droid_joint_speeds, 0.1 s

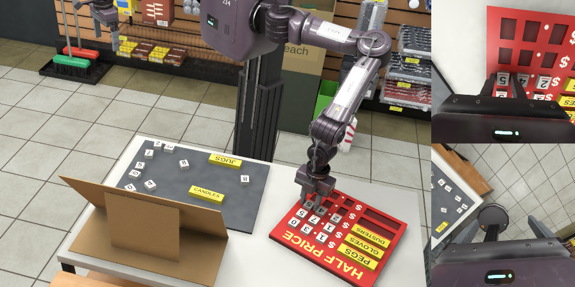R joints -39 143 52 106 -77 36 150, 463 -201 331, 0 0 -100, 0 -100 0, 110. L joints 79 110 -111 100 -59 -1 93, 224 575 32, 0 0 -100, -25 97 0, 35. Torso joints 776. Base. Camera 1156 1171 1084, -52 -59 -62, -77 63 5

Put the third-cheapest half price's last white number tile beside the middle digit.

[0.00, -0.01, 0.00, 0.00, 0.00, 0.00, 0.00, 0.00, 0.00, 0.00, 0.00, 0.01, 0.00, 0.00, 0.00, 0.64, 0.000, 0.000, 0.000, 0.00]
